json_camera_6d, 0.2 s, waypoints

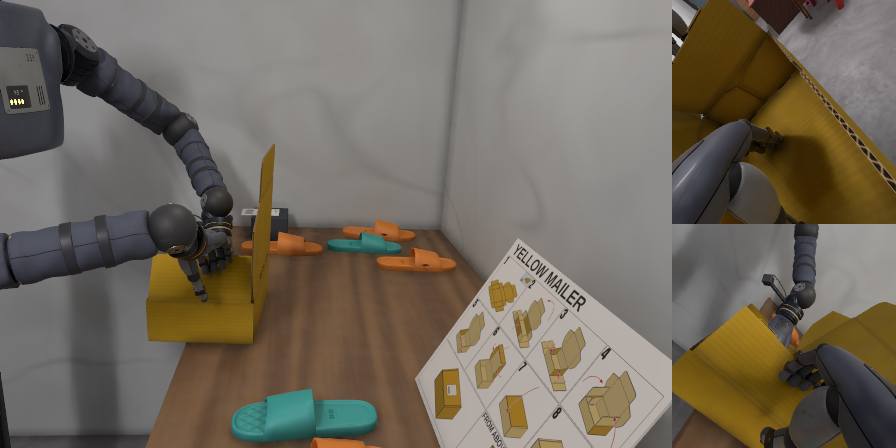R -238 103 1024, 12 80 59, -6 -59 81, 57, tips 15 10 125, 21 82 125, 4 82 125, -12 84 122, -28 85 109. L -262 167 1243, 13 96 26, -3 -25 97, 96, tips 15 12 122, 21 -105 124, 4 -106 126, -12 -107 122, -28 -105 102. Base. Camera 529, 4 -96 -28
{"right": {"position": [-0.238, 0.103, 1.024], "rotation": [-0.991, 0.133, 0.024, -0.059, -0.585, 0.809], "gripper": 0.057, "thumb": [0.015, 0.010, 0.125], "index": [0.021, 0.082, 0.125], "middle": [0.004, 0.082, 0.125], "ring": [-0.012, 0.084, 0.122], "little": [-0.028, 0.085, 0.109]}, "left": {"position": [-0.262, 0.167, 1.243], "rotation": [-0.992, 0.128, 0.006, -0.027, -0.254, 0.967], "gripper": 0.096, "thumb": [0.015, 0.012, 0.122], "index": [0.021, -0.105, 0.124], "middle": [0.004, -0.106, 0.126], "ring": [-0.012, -0.107, 0.122], "little": [-0.028, -0.105, 0.102]}, "base": [0.000, 0.000, 0.000]}

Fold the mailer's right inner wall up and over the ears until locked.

{"right": {"position": [-0.239, 0.114, 1.057], "rotation": [-0.991, 0.133, 0.023, -0.059, -0.586, 0.808], "gripper": 0.058, "thumb": [0.015, 0.011, 0.125], "index": [0.021, 0.084, 0.125], "middle": [0.004, 0.083, 0.125], "ring": [-0.012, 0.084, 0.122], "little": [-0.028, 0.086, 0.109]}, "left": {"position": [-0.263, 0.172, 1.244], "rotation": [-0.993, 0.121, 0.004, -0.027, -0.253, 0.967], "gripper": 0.096, "thumb": [0.017, 0.008, 0.123], "index": [0.021, -0.107, 0.124], "middle": [0.004, -0.105, 0.126], "ring": [-0.012, -0.107, 0.122], "little": [-0.028, -0.104, 0.102]}, "base": [0.000, 0.000, 0.000]}
